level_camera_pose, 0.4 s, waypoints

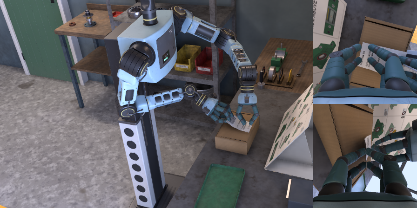R 202 1055 1406, 77 51 -39, 45 -86 -24, 0, tips 18 -4 130, 19 8 130, -19 9 129, -19 -2 129. L 279 1050 1360, -7 91 -41, -97 3 23, 14, tips 18 15 131, 19 -15 131, -19 -15 131, -19 15 131. Base. Camera 1160, -7 55 83, 99 13 0
R551764601577551461545414476000t500500500i500500500m500500500r500500500 L570762590493591459403503523014t500500500i500500500m500500500r500500500 B500500500

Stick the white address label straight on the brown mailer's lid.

R551764601576551461546414476000t500510495i500483491m500486493r500514491 L569767588493591459403503523014i500501500r500501500
